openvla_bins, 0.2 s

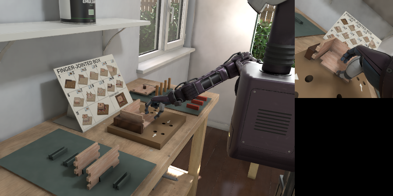R 19 73 1091, -41 84 36, -83 -51 24, 31, tips 12 17 104, 20 61 105, 6 61 106, -8 34 56, -18 33 50. Base. Camera 549, 5 -93 -37

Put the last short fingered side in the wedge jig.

124 106 112 126 134 108 88 128 130 128 128 126 128 127 125 127 128 127 128 128 129 128 128 128 128
